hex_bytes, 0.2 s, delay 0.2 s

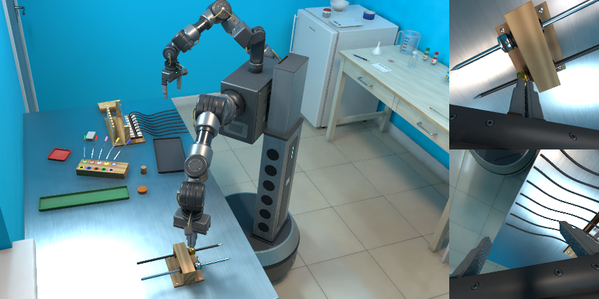R -204 1069 2060, 0 100 0, -47 0 -88, 110. L -53 1129 1105, 0 100 0, -95 0 31, 2. Base. Camera 2009, 3 56 83, 100 -5 0

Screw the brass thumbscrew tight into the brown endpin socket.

8008008008008008000008048028048007FBD2DFFF800800800
